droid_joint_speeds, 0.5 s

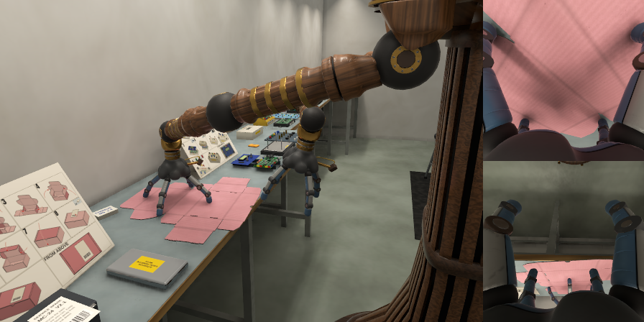R joints 35 71 -116 140 44 -93 60, 412 -47 863, 25 2 -97, 64 75 18, 195, tips 0 -110 179, 109 0 179, 0 109 179, -109 0 179. L joints 3 74 -95 38 83 -74 45, 859 24 799, 1 0 -100, -99 -15 -1, 195, tips 0 137 158, 139 0 161, 0 -138 161, -139 0 161. Torso joints 354. Base. Camera 74 1057 1362, 41 -86 -31, -91 -42 -4

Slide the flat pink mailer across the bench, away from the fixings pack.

[0.00, 0.00, 0.01, 0.00, 0.01, -0.01, 0.00, 0.00, 0.000, 0.000, 0.000, 0.000, 0.000, 0.000, 0.000, 0.000, 0.000, 0.000, 0.000, 0.000, 0.20, 0.04, -0.15, 0.36, 0.03, 0.03, 0.12, 0.00, 0.000, 0.000, 0.000, 0.000, 0.000, 0.000, 0.000, 0.000, 0.000, 0.000, 0.000, 0.000, -0.002, 0.000, 0.000, 0.000]
